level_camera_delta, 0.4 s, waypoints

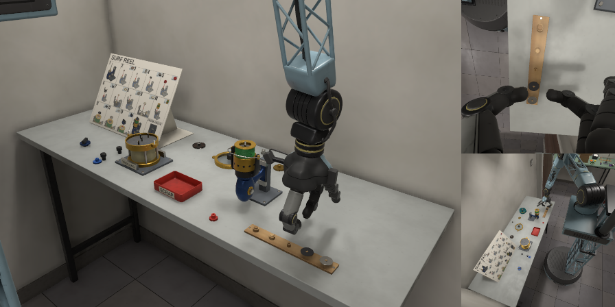R 159 536 749, -1 100 1, 58 0 81, 31, tips 0 -30 157, 30 122 159, 0 25 159, -30 122 159. Base. Camera 619, 0 44 90, 100 0 0

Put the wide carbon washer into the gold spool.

R515525478499500500503t500500501i500502498m500503501r500503497 B500500500
